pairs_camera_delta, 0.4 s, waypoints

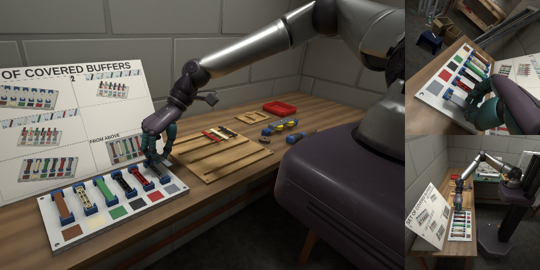R -112 56 645, -9 90 42, -77 21 -60, 10, tips 15 34 124, 24 59 125, 6 60 125, -11 43 56, -22 42 51. Base. Camera 398, 6 -89 -45

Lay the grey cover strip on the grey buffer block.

position x=-9 y=+18 z=-6 rotation rx=-0.1 ry=+0.4 rz=+0.5 grip=-10 thumb thumb_x=+1 thumb_y=+13 thumb_z=-4 index index_x=-2 index_y=-7 index_z=-3 middle middle_x=-1 middle_y=-6 middle_z=-3 ring ring_x=+1 ring_y=-1 ring_z=+0 little little_x=+1 little_y=-1 little_z=+0 | base forward=+0 left=+0 turn_left=+0.0
